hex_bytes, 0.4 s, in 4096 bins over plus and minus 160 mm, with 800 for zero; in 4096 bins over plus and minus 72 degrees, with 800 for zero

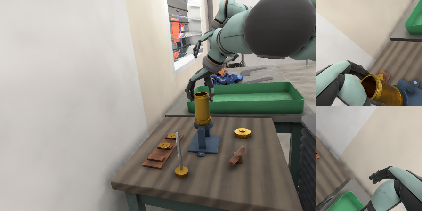R 211 97 951, 0 100 0, -95 0 30, 81, tips 13 -10 103, 18 89 104, 3 90 105. L 121 210 667, 1 100 0, 81 -1 -59, 55, tips 13 -5 104, 18 -73 105, 4 -73 106. Camera 391, -4 31 95, 99 14 0

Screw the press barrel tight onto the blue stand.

7FA8028038008008000008008008008008008008008008007FA7F47FF809803311518800800800800800800800800800
